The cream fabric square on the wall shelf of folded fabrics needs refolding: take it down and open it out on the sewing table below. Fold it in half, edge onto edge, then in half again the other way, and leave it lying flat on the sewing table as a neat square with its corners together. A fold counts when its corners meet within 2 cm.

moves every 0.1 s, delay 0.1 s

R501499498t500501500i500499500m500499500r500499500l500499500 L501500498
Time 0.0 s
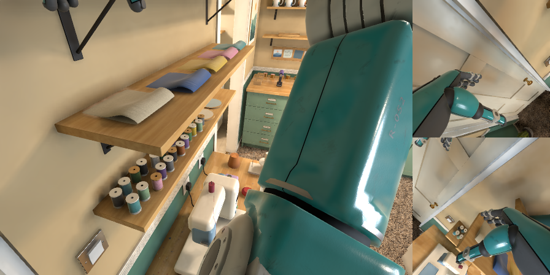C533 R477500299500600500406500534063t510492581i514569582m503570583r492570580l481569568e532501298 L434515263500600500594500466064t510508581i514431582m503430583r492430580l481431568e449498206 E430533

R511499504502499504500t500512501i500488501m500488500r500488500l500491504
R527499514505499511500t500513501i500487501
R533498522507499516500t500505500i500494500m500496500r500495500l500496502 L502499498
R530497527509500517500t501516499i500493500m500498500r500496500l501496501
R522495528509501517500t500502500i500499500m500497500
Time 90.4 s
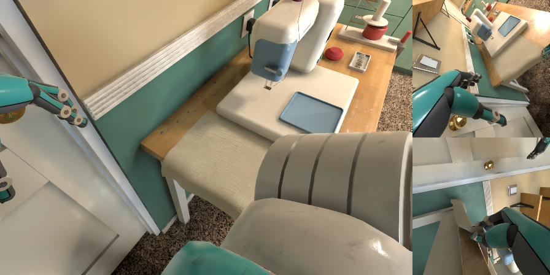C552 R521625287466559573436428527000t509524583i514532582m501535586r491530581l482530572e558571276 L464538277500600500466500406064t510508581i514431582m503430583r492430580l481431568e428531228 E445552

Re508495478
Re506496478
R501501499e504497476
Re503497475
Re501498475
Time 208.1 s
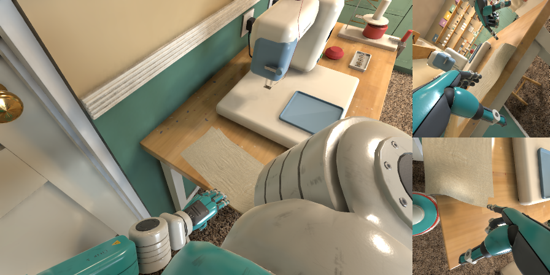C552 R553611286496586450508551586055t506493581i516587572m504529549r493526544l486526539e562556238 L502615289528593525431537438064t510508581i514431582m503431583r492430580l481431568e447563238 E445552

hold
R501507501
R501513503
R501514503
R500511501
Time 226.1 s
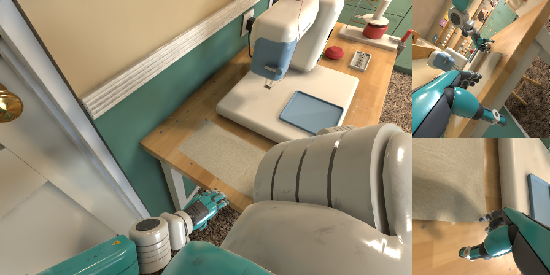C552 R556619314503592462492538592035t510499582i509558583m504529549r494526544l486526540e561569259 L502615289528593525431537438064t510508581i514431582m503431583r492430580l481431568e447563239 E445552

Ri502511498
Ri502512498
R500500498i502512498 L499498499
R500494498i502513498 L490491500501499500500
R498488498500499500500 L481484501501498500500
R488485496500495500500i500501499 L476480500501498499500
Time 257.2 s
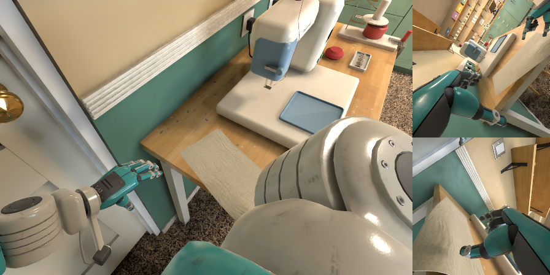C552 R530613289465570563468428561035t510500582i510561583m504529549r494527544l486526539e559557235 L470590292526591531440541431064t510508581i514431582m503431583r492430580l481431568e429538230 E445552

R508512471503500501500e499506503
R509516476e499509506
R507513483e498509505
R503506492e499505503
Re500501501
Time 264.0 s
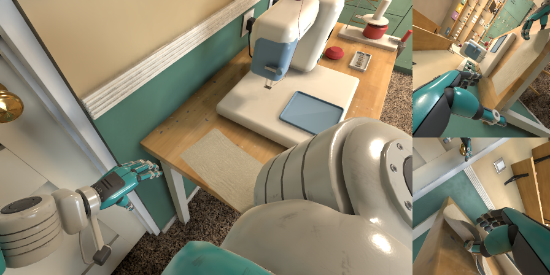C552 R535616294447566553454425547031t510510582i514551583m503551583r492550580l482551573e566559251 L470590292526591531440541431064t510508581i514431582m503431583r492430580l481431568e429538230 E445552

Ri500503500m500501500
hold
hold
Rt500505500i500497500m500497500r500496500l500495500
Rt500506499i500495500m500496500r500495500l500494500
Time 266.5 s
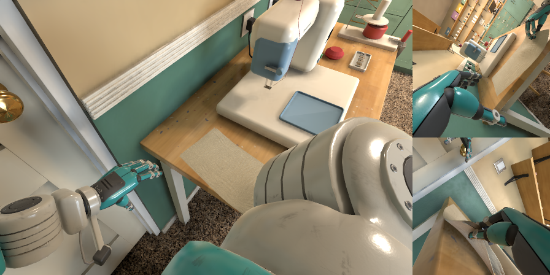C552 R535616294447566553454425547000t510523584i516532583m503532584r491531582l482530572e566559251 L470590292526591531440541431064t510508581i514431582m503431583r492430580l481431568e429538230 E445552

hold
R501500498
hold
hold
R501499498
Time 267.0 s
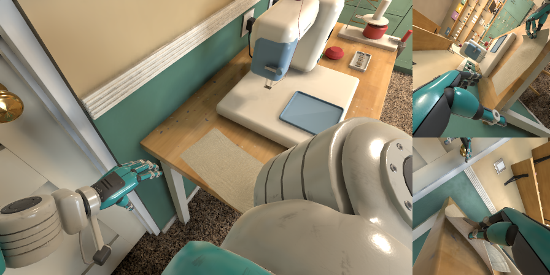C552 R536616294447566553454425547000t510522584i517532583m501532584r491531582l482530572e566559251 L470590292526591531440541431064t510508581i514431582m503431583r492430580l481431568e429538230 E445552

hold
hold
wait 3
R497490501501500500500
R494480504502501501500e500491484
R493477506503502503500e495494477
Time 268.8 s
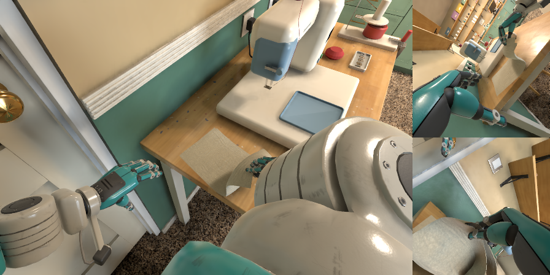C552 R521599308451565558458424550000t511522584i517532583m501532584r491531582l482530572e564557243 L471590292526591531440541431064t510508581i514431582m503431583r492430580l481431568e429538230 E445552

R482496517493500494500
R481498516492500494500
R481499517491500493500
R481501517490499491500
R481503517488499489500
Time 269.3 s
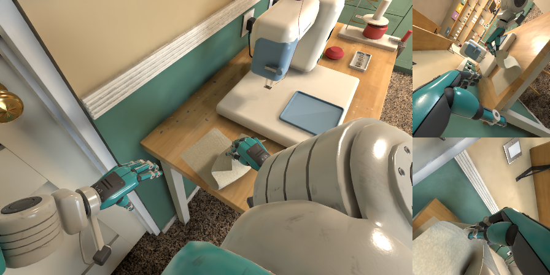C552 R511598317459578548450437560000t510522584i517532583m501532584r491531582l482530572e564563251 L471590292526591531440541431064t510508581i514431582m503431583r492430580l481431568e429538230 E445552

R482504517487499489500
R483504516488499490500
R490503509493500493500
R497501502
hold
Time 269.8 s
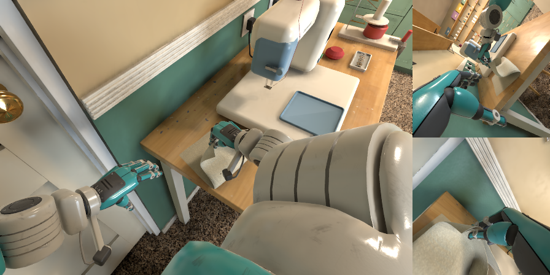C552 R503600325473591531440459569000t510522584i517532583m501532584r491531582l482530572e562568266 L471590291526591531440541431064t510508581i514431582m503431583r492430580l481431568e429538229 E445552

hold
hold
hold
R500499499
hold
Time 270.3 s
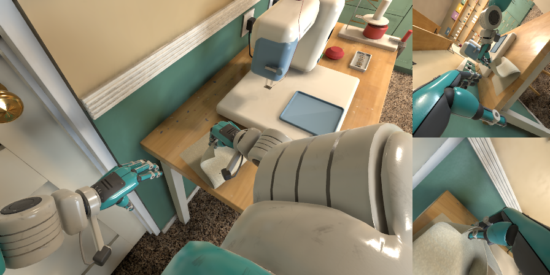C552 R503600325474592530440460569000t510522584i517532583m501532584r491531582l482530572e562568267 L471590292526591531440541431064t510508581i514431582m503431583r492430580l481431568e429538229 E445552

hold
hold
hold
hold
hold
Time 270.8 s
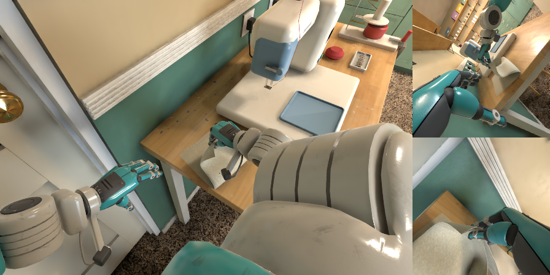C552 R502600325474592531440460569000t510522584i517532583m501532584r491531582l482530572e562568267 L471590291526591531440541431064t510508581i514431582m503431583r492430580l481431568e429538229 E445552

hold
hold
hold
hold
hold
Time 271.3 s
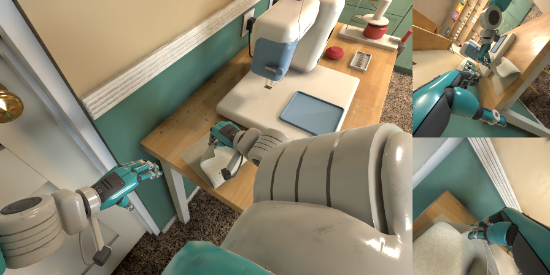C552 R502600325474592531440460569000t510522584i517532583m501532584r491531582l482530572e562568267 L471590291526591531440541431064t510508581i514431582m503431583r492430580l481431568e429538229 E445552

R496501503494499495500
R491503508488498490500
R489504510486498488500
R490504509487498488500
R491504508487498488500
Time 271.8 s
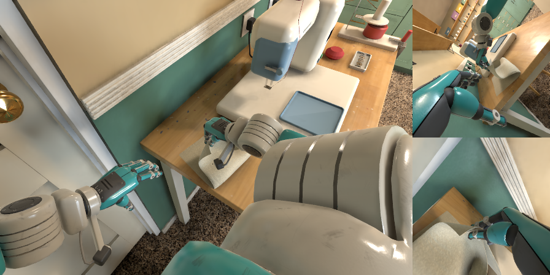C552 R500602328484597517435477572000t510522584i517532583m501532584r491531582l482530572e560567278 L471590292526591531440541431064t510508581i514431582m503431583r492430580l481431568e429538229 E445552

R491503508487499488500
R491504507487499488500
R492505506488498488500
R493505505488498488500
R494505505488499488500
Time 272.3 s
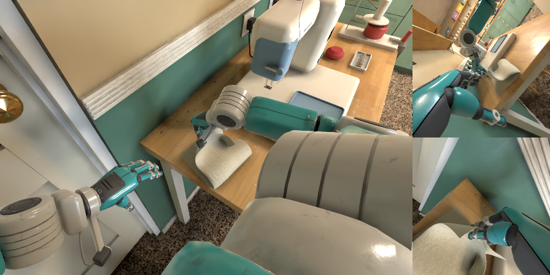C552 R495605332506600493431509572000t510522584i517532583m501532584r491531582l482530572e553563296 L471590291526591531440541431064t510508581i514431582m503431583r492430580l481431568e429538229 E445552

R495505506488499488500
R495506505487499487500
R495506504487499487500
R495506503487499488500
R495506502488500488500
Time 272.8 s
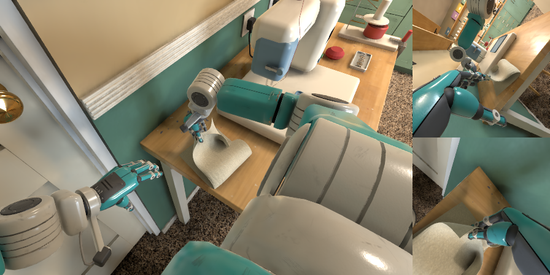C552 R493608335529591471436541565000t511522584i517532583m501532584r491531582l482530572e540562305 L471590291526591531440541431064t510508581i514431582m503431583r492430580l481431568e429538229 E445552

R496506502489500489500
R497503501493500493500
R499500499
hold
hold
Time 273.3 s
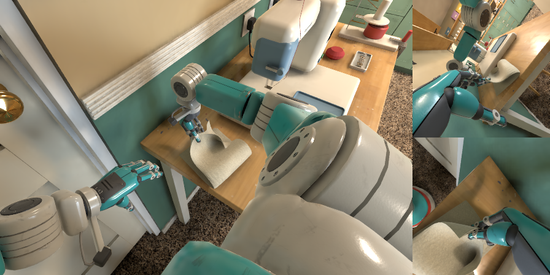C552 R492610336542580457444560557000t511522584i517532583m501532584r491531582l482530572e529564308 L471590291526591531440541431064t510508581i514431582m503431583r492430580l481431568e429538229 E445552

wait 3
R500498498
hold
hold
R501499498
hold
R500499498497497501500
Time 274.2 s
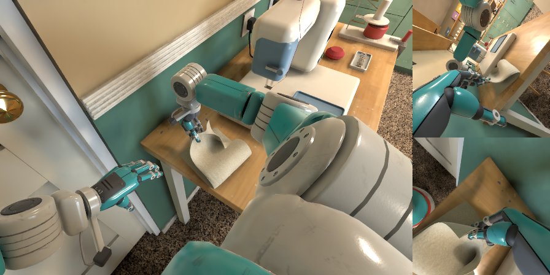C552 R492610336542580458443560557000t511522584i517532583m501532584r491531582l482530572e529564308 L471590291526591531440541431064t510508581i514431582m503431583r492430580l481431568e429538229 E445552

R500500499492491502500
R499501499489487502500
R499501499488487502500
R499501499487487503500
R499501499487486503500
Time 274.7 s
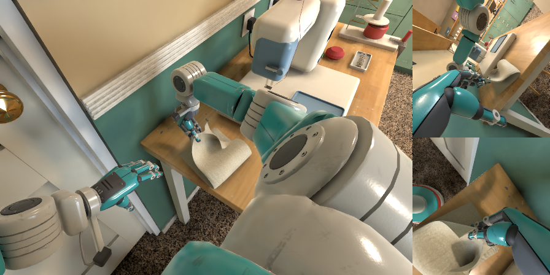C552 R491611336547575453434565539000t511522584i517532583m501532584r491531582l482530572e524564309 L471590291526591531440541431064t510508581i514431582m503431583r492430580l481431568e429538229 E445552

R499501499488487503500
R499501500489488502500
R500500498491490502500
R501498496495494501500
R502498496498497500500
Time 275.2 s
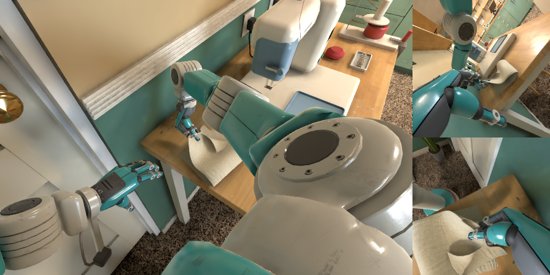C552 R490612337554567449426566509000t511522584i517532583m501532584r491531582l482530572e509559311 L471590291526591531440541431064t510508581i514431582m503431583r492430580l481431568e429538229 E445552

hold
R502498496500500500500
hold
hold
hold
R502503496505505499500
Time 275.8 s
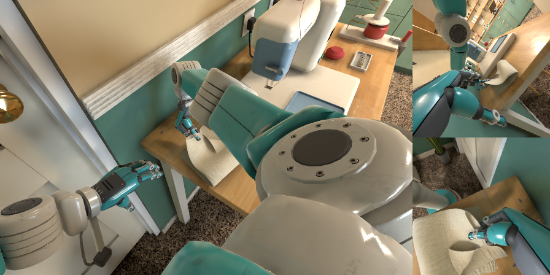C552 R491612337555566449425566505000t511522584i517532583m501532584r491531582l482530572e505557311 L471589291526591531440541431064t510508581i514431582m503431583r492430580l481431568e429538229 E445552

R504507495509509498500
R506508493511510497500
R505508494512510497500
R503509495511510498500
R503508495510509498500
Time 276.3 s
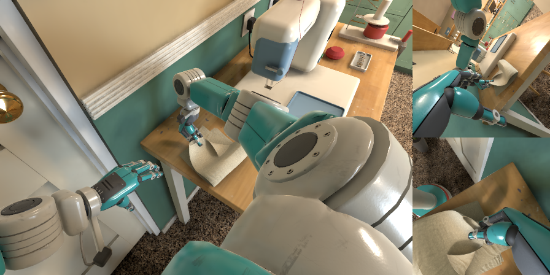C552 R492616335551571452430567525000t511522584i517532583m501532584r491531582l482530572e518564309 L471589291526591531440541431064t510508581i514431582m503431583r492430580l481431568e429538229 E445552

R502505496507506499500
hold
hold
hold
hold
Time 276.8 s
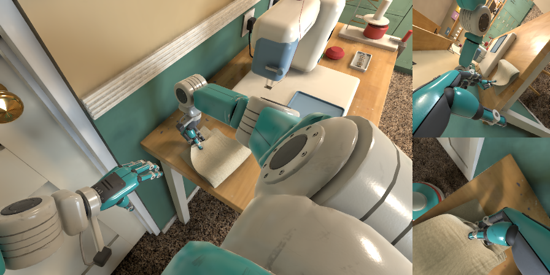C552 R493618335548575455434565538000t511522584i517532583m501531584r491531581l482530572e523566308 L471590291526591531440541431064t510508581i514431582m503431583r492430580l481431568e429538229 E445552

hold
hold
hold
hold
hold
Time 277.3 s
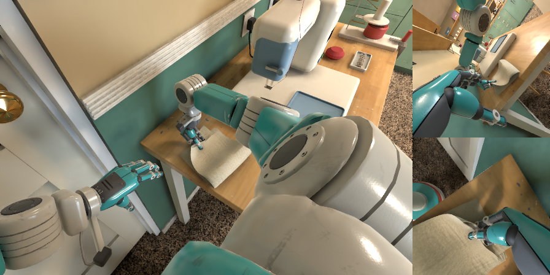C552 R493618335548575455434565538000t511522584i517532583m501531584r491531581l482530572e523566308 L471590291526591531440541431064t510508581i514431582m503431583r492430580l481431568e429538229 E445552

hold
R502494498502503499500
R502489498505507498500
R502487497506508497500
R502487497506508497500
R502487498506508497500
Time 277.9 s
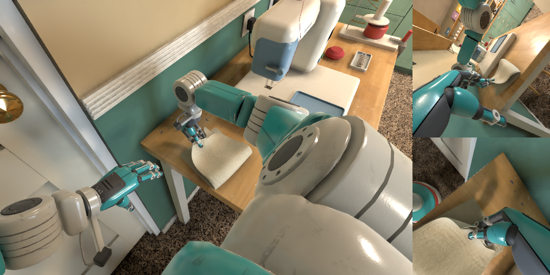C552 R493614335547576456440564547000t511522584i517532583m501531584r491531581l482530572e526565308 L471589291526591531440541431064t510508581i514431582m503431583r492430580l481431568e429538229 E445552

R501488498506508498500
R501492498504505499500
R501496498
hold
R501499498
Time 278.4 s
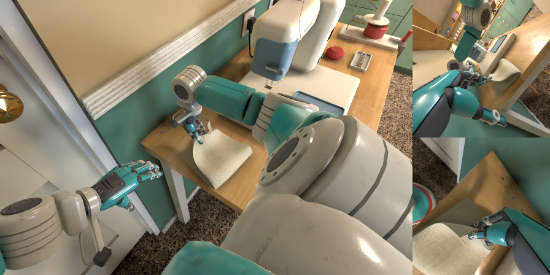C552 R493611335545578457446562557000t511522584i517532583m501531584r491531581l482530572e530564308 L471590291526591531440541431064t510508581i514431582m503431583r492430580l481431568e429538229 E445552

hold
hold
hold
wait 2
R504500495
R508501492499499500500
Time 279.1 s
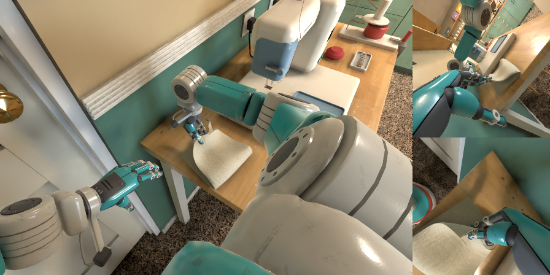C552 R493611334545578457446562557000t511522584i517532583m501531584r491531581l482530572e530564308 L471590291526591531440541431064t510508581i514431582m503431583r492430580l481431568e429538229 E445552

R510502491498498500500
R510502491498498500500
R508503492498498500500
R505505494498498501500
R503507496498498501500
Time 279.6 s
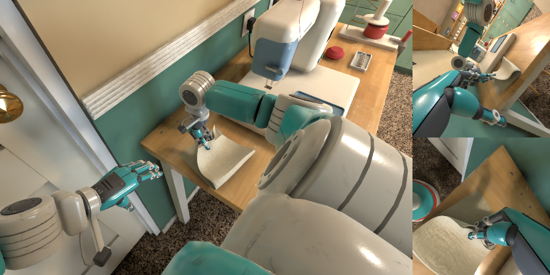C552 R498613331546577456444564553000t511522584i517532583m501531584r491531581l482530572e534563307 L471589291526591531440541431064t510508581i514431582m503431583r492430580l481431568e429538229 E445552

R502507497498497501500
R501507498498497501500
R501507498498497502500
R501507498498497502500
R502507498498497501500
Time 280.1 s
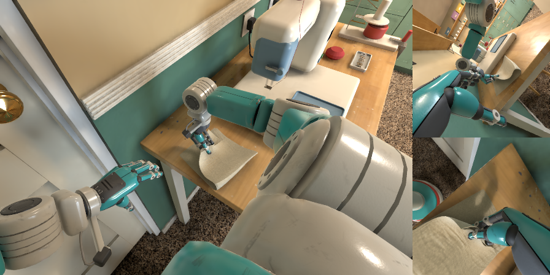C552 R498617330546576455440564547000t511522584i517532583m501531584r491531581l482530572e534565306 L471590291526591531440541431064t510508581i514431582m503431583r492430580l481431568e429538229 E445552

R501504498
hold
hold
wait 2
R498499501
R495499503501500501500
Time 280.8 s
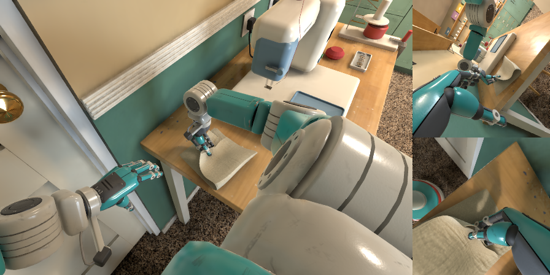C552 R498618330547576455439565545000t511522584i517532583m501531584r491531581l482530572e533566306 L471590291526591531440541431064t510508581i514431582m503431583r492430580l481431568e429538229 E445552

R494500504
R494500504
R494499504
R494499503501500501500
R497500502
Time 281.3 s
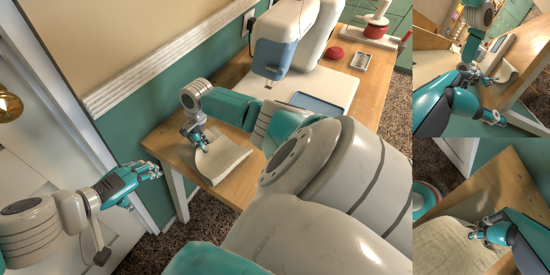C552 R495619333546576455438564546000t511522584i517532583m501531584r491530581l482530572e528566307 L471590291526591531440541431064t510508581i514431582m503431583r492430580l481431568e429538229 E445552

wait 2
R500499498
Rl499502500
Rl501501500
Rl504496498
Rl504496498
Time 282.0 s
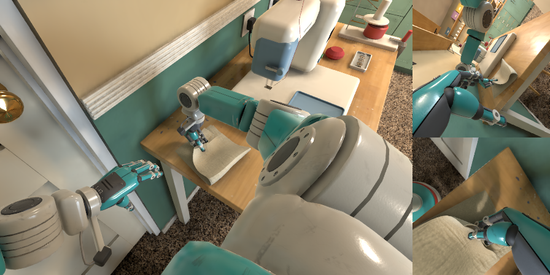C552 R494619334546577456438564546000t511522584i517532583m501531584r491530581l483531572e527566307 L471590291526591531440541431064t510508581i514431582m503431583r492430580l481431568e429538229 E445552

Rl503496498
Rl502498498
Rl502498498
hold
Rl501498498
hold
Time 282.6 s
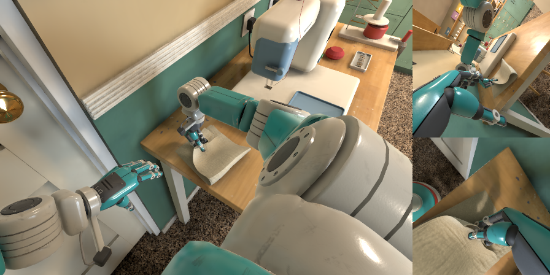C552 R494619334546577456438564546000t511522584i517532583m501531584r491530581l488525568e527566307 L471590291526591531440541431064t510508581i514431582m503431583r492430580l481431568e429538229 E445552

Rl501498498
hold
Rl501499498
Rl500499499
Rl500499498
R501498499l500499498
R500495499499498500500l500499498
R500492499498497501500l501498498
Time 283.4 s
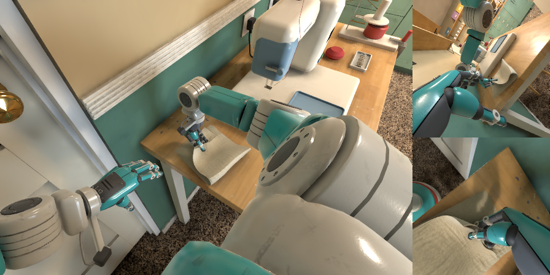C552 R494618334546577456438564546000t511522584i517532583m501531584r491530581l489521563e527566307 L471590291526591531440541431064t510508581i514431582m503431583r492430580l481431568e429538229 E445552

R500491499497498501500l501498498
R500491498497498500500
R500491498498498500500
R500492498498498500500l500500499
R500495498
